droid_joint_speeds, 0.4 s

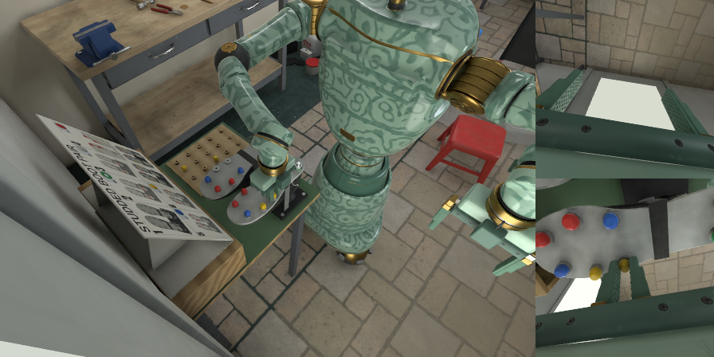R joints 97 7 -89 80 121 -109 15, 508 18 148, 0 0 -100, -100 -5 0, 14. L joints 151 77 -122 111 153 -129 79, 405 411 307, 0 0 -100, 0 100 0, 110. Torso joints 269. Base. Camera 804 333 830, -38 -43 -82, -73 69 -2

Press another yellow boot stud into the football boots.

[0.08, 0.01, 0.01, 0.04, 0.09, -0.04, 0.05, 1.00, 0.02, 0.01, 0.00, 0.02, 0.01, -0.02, 0.02, 0.00, 0.000, 0.000, 0.000, 0.000]
